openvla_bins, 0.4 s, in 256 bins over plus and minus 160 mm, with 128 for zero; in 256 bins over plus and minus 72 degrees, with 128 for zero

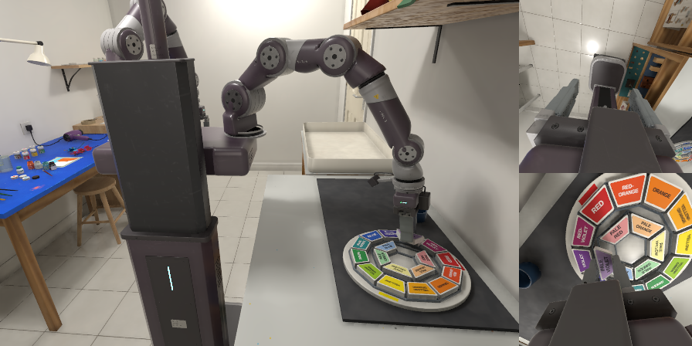R 384 155 759, 15 94 30, -59 33 -74, 28. L -269 -155 1231, 4 92 38, 99 1 -11, 94. Base. Camera 1342, -4 -92 -38

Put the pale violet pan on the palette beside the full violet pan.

126 135 124 128 129 129 48 128 128 128 128 128 128 255 128 128 128
